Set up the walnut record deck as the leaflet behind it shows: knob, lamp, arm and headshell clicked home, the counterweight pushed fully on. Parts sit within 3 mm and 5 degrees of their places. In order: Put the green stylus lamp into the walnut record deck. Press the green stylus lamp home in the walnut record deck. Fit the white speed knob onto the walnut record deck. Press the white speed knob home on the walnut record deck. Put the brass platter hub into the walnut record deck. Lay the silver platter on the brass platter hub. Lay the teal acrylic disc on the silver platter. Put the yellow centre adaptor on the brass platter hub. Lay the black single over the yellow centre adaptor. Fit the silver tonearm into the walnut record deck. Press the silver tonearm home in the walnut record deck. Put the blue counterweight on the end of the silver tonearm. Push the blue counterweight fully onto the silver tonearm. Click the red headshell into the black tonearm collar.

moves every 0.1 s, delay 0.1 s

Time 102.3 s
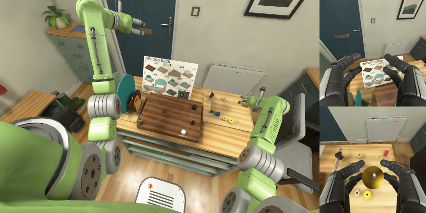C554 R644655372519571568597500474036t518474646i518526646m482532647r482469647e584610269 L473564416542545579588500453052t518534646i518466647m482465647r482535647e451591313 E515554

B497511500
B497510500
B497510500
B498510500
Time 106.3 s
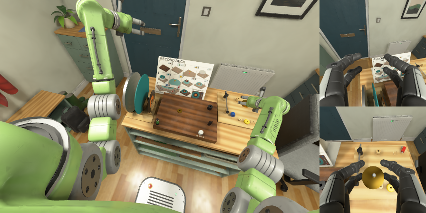C554 R644655372518571568597500474036t518474646i518526646m482532647r482469647e584610269 L473564416541545579588500453052t518534646i518466647m482465647r482535647e451591313 E515554

B498509500
B498509501
B498510501
B498510500
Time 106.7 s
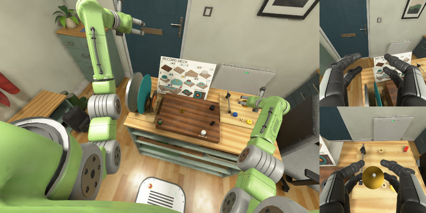C554 R644655372518571568597500474036t518474646i518526646m482532647r482469647e584610268 L473564416541545579588500453052t518534646i518466647m482465647r482535647e451591313 E515554

B497510500
B497510500
B498510500
B498510500
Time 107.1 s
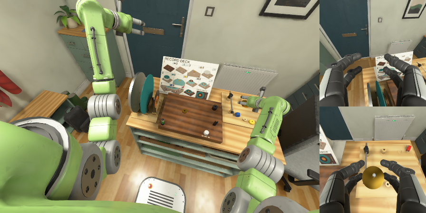C554 R644655372519571568597500474036t518474646i518526646m482532647r482469647e584610269 L473564416542545579588500453052t518534646i518466647m482465647r482535647e451591313 E515554

B498509500
B498508500
B498506500
B498506500
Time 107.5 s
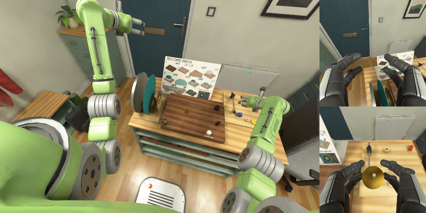C554 R644655372519571568597500474036t518474646i518526646m482532647r482469647e584610268 L473564416542545579588500453052t518534646i518466647m482465647r482535647e452591313 E515554

B499505500
hold
B500502500
hold
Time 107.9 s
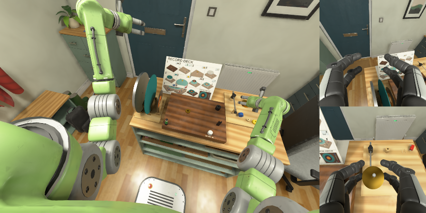C554 R644655372519571568597500474036t518474646i518526646m482532647r482469647e584610269 L473564416542545579588500453052t518534646i518466647m482465647r482535647e452591313 E515554

hold
B499502500
B499504500
B498506500
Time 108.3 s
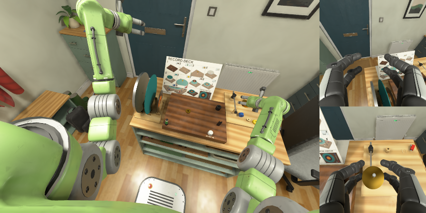C554 R643655372518571568597500474036t518474646i518526646m482532647r482469647e583610268 L473564416541545579588500453052t518534646i518466647m482465647r482535647e451591313 E515554

B498507501
B498508501
B498509500
B498510500
